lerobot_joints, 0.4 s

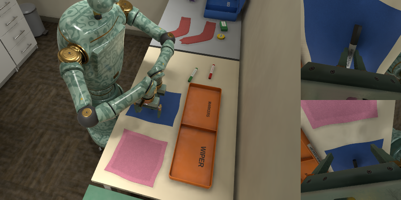R joints 87 44 -79 110 119 -116 3, 480 -189 109, -1 0 -100, -98 -19 1, 110. L joints 82 5 -86 89 106 -113 41, 453 -42 44, -1 0 -100, -98 -19 1, 18. Torso joints 235. Base. Camera 819 -796 1091, -29 55 -78, 89 46 -1
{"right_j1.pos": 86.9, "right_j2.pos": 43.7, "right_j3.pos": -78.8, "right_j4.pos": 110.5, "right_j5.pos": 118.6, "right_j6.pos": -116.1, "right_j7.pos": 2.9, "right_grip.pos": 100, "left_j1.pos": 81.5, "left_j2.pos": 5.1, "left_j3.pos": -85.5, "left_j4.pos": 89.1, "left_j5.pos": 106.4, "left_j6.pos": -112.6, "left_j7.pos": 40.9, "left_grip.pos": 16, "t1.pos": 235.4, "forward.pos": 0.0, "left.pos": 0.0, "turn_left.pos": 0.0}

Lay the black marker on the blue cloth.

{"right_j1.pos": 86.8, "right_j2.pos": 43.7, "right_j3.pos": -78.8, "right_j4.pos": 110.5, "right_j5.pos": 118.6, "right_j6.pos": -116.1, "right_j7.pos": 2.9, "right_grip.pos": 100, "left_j1.pos": 78.0, "left_j2.pos": 4.5, "left_j3.pos": -85.9, "left_j4.pos": 86.6, "left_j5.pos": 101.1, "left_j6.pos": -109.6, "left_j7.pos": 37.7, "left_grip.pos": 0, "t1.pos": 235.3, "forward.pos": -0.1, "left.pos": -0.1, "turn_left.pos": 0.0}
